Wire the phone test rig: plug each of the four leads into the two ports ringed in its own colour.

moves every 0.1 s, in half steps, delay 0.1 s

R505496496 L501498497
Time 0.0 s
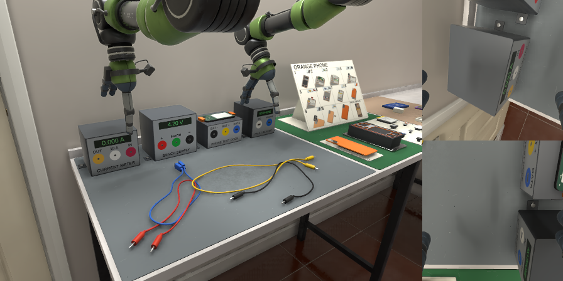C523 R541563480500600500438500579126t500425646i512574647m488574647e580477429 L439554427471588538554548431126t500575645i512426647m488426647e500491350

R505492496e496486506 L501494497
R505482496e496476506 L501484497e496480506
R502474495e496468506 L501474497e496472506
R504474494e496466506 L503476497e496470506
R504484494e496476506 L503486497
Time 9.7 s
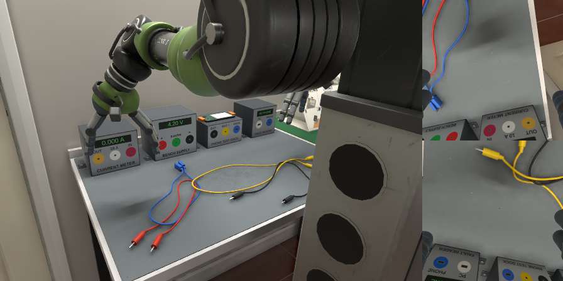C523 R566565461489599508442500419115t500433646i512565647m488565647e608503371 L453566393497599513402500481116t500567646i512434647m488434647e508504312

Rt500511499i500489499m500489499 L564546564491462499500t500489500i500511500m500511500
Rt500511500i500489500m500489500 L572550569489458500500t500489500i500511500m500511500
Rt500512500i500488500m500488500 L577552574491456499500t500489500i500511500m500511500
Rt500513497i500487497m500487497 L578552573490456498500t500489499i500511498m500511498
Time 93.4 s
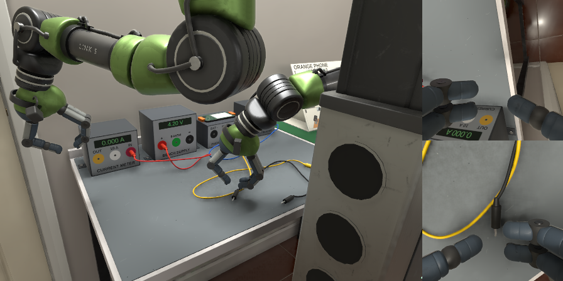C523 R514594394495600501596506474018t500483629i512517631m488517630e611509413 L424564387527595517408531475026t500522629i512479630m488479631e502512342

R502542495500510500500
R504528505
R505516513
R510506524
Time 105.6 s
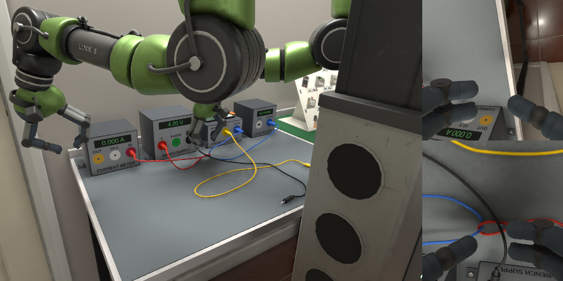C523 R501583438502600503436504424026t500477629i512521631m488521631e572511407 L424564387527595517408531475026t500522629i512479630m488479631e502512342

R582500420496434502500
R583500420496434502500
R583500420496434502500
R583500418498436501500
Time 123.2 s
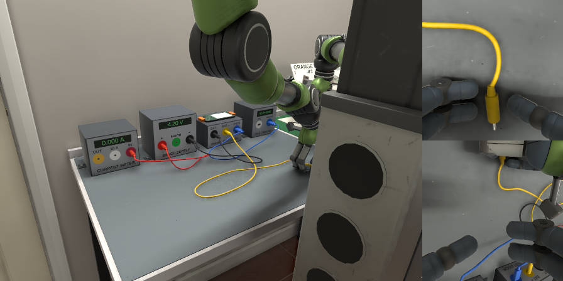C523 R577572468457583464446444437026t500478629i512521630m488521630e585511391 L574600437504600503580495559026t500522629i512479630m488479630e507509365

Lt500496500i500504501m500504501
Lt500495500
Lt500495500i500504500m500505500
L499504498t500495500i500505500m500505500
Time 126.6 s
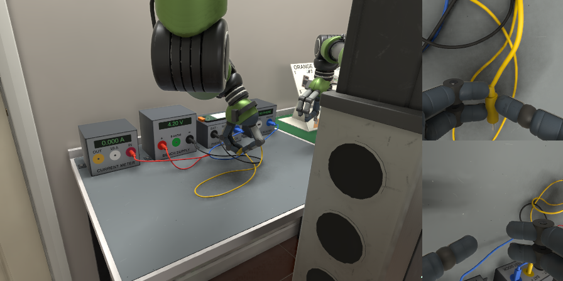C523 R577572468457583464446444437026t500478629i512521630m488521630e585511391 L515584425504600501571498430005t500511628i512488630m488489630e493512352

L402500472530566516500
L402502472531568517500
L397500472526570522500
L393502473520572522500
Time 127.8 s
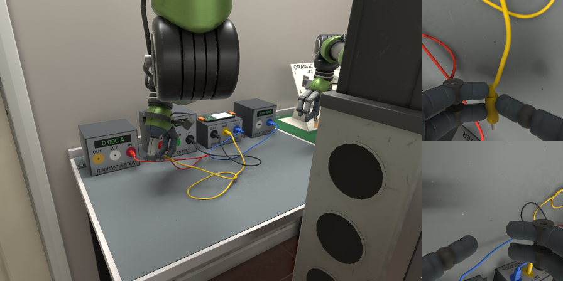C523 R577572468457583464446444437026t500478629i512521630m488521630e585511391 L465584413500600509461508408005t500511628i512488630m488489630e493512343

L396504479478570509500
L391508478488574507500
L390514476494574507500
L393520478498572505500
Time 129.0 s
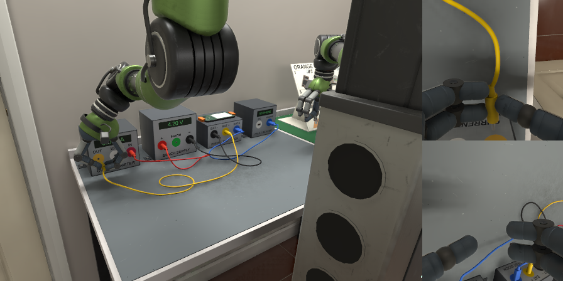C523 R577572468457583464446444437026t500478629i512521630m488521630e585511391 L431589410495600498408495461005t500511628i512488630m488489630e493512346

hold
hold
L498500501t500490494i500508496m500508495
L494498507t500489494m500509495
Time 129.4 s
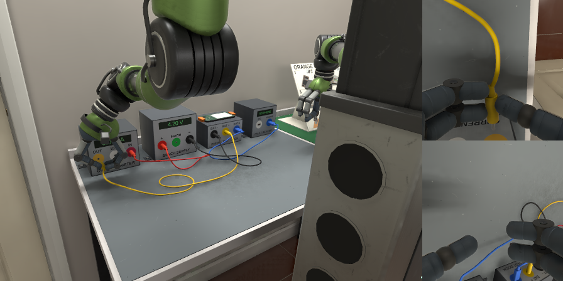C523 R577572468457583464446444437026t500478629i512521630m488521630e585511391 L431589410495600498408494461005t500510628i512488630m488489630e493512346

L490498513i500509496
L488498518t500490494
L488500518
L489500515500498500500
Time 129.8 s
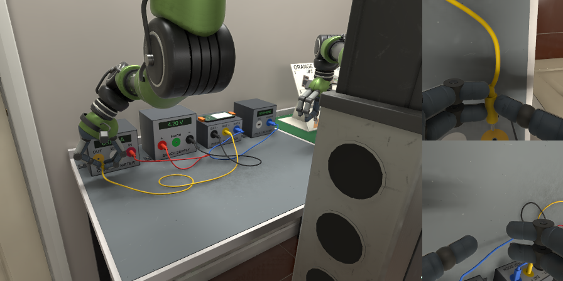C523 R577572468457583464446444437026t500478629i512521630m488521630e585511391 L429589412495600498408494461004t500510628i512489630m488489630e491512349

L491498515
L492498512
L491498515
L491500515
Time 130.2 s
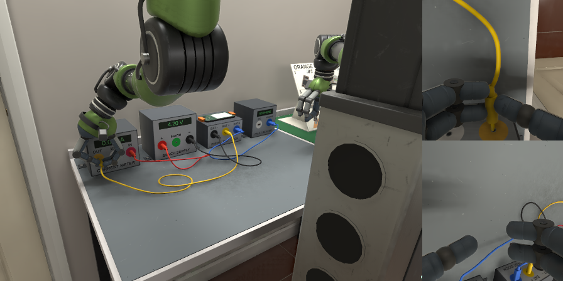C523 R577572468457583464446444437026t500478629i512521630m488521630e585511391 L427589415495600498409494460004t500510628i512489630m488489630e489512352

L488498518
L487498521
L487498521
L486496523
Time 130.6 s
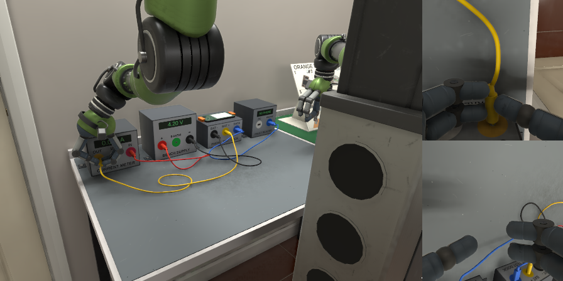C523 R577572468457583464446444437026t500478629i512521630m488521630e585511391 L426590416495600497409494460004t500510628i512489630m488489630e488512354

L486494523
hold
L487494521
hold
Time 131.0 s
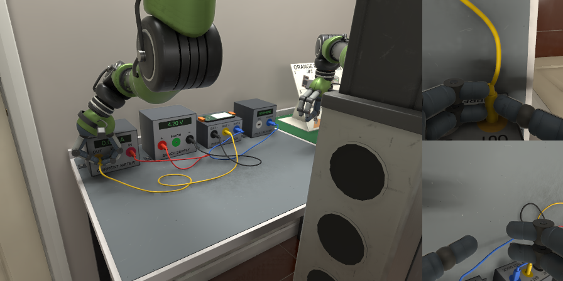C523 R577572468457583464446444437026t500478629i512521630m488521630e585511391 L425589418495600497409494460004t500510628i512488630m488489630e487512356

hold
hold
L495498509
L498498505
L502500499
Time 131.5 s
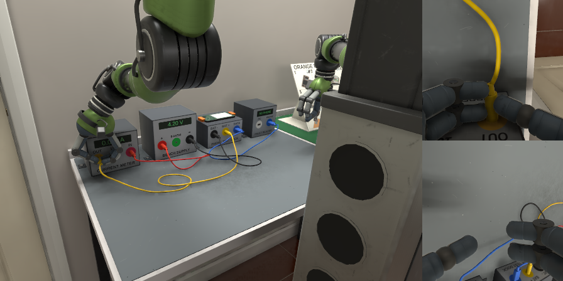C523 R577572468457583464446444437026t500478629i512521630m488521630e585511391 L425589418495600498409494460004t500510628i512488630m488489630e487512355

L504500494
hold
hold
L503500497
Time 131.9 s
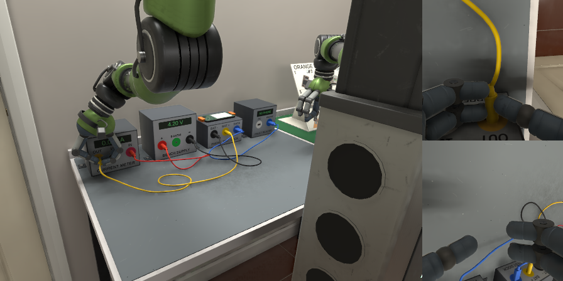C523 R577572468457583464446444437026t500478629i512521630m488521630e585511391 L426589417495600498409494460004t500510628i512489630m488489630e488512354

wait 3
Lt500492495i500507496m500508496
Lt500500498i500501498m500501498
Lt500509501i500493500m500493500
Lt500512502i500491501m500490500
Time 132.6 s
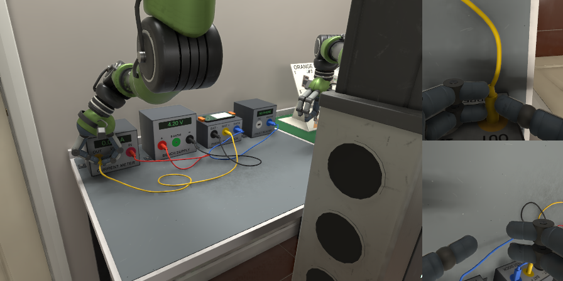C523 R577572468457583464446444437026t500478629i512521630m488521630e585511391 L426589417495600498409494460012t500514628i512486630m488486630e488512354

Lt500512502i500491501m500490500
Lt500506501m500495500
Li500498500
hold
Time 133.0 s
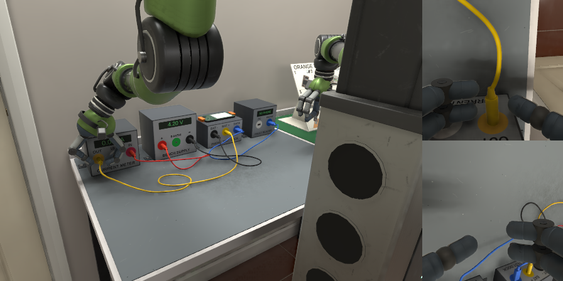C523 R577572468457583464446444437026t500478629i512521630m488521630e585511391 L426589417495600498409494460027t500523629i512479631m488479630e488512354

Lt500499500
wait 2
L501494497
L502486495
L506474489
L514462477
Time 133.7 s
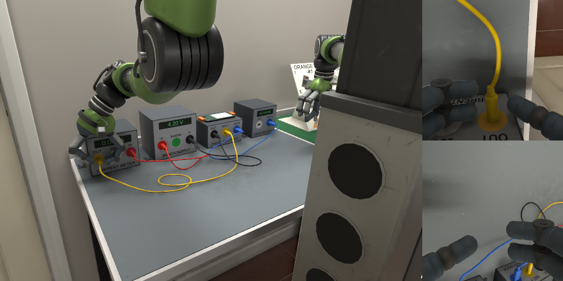C523 R577572468457583464446444437026t500478629i512521630m488521630e585511391 L426587416495600498409494460026t500522629i512479631m488479630e489512353

L526452459
L541448437
L552450417
L558452406
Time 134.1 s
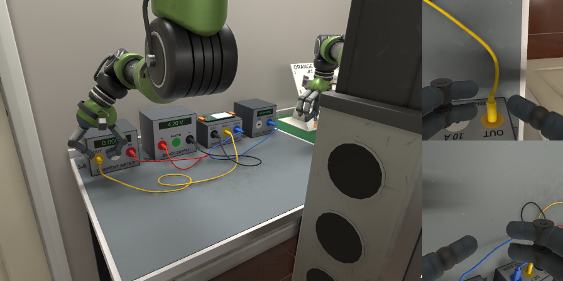C523 R577572468457583464446444437026t500478629i512521630m488521630e585511391 L432579408495600498409494460026t500522629i512479631m488479630e495512342

L558456406
L551462420
L538472441
L522484465
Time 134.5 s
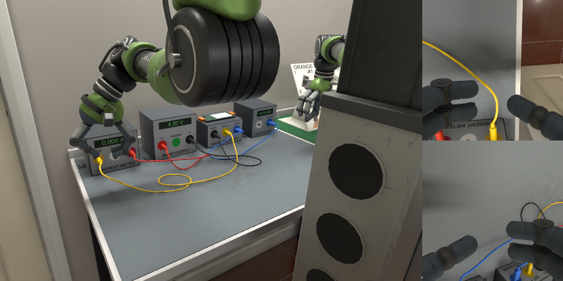C523 R577572468457583464446444437026t500478629i512521630m488521630e585511391 L441572393495600498409494460026t500522629i512479631m488479630e503510328

L510492483
L504498494
hold
hold
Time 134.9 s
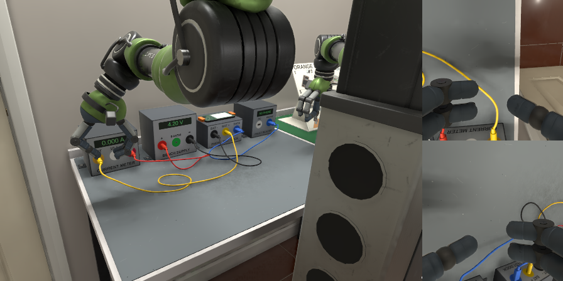C523 R577572468457583464446444437026t500478629i512521630m488521630e585511391 L442572392495600498409494460026t500522629i512479631m488479630e505509326

hold
hold
hold
L502500499
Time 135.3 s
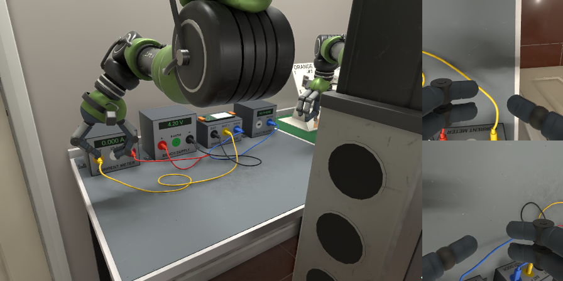C523 R577572468457583464446444437026t500478629i512521630m488521630e585511391 L442572392495600498409494460026t500522629i512479631m488479630e504509326

hold
hold
hold
hold
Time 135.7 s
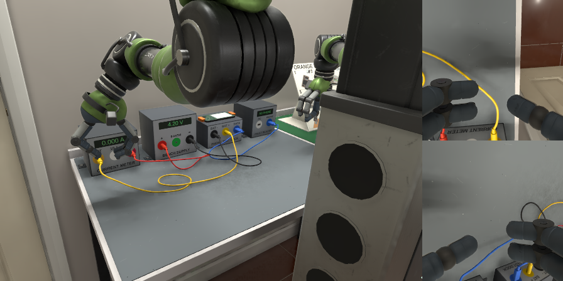C523 R577572468457583464446444437026t500478629i512521630m488521630e585511391 L442572392495600498409494460026t500522629i512479631m488479630e504509326

done
